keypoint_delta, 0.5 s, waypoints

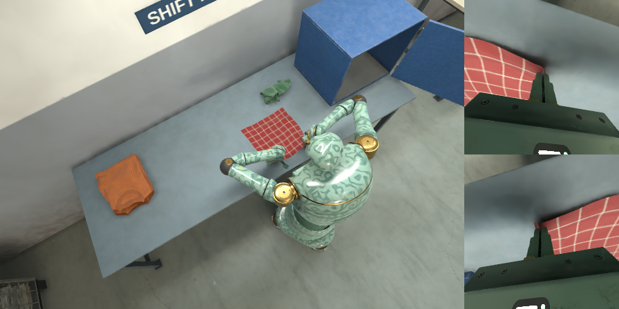R 312 1510 703, -11 98 18, -88 -1 -48, 2. L 87 1510 584, -11 98 19, -87 0 -50, 2. Base. Camera 1547, -10 92 39, 99 11 0

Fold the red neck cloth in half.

R499497501496500498504500502 L500497501503500502495500497 B500500500
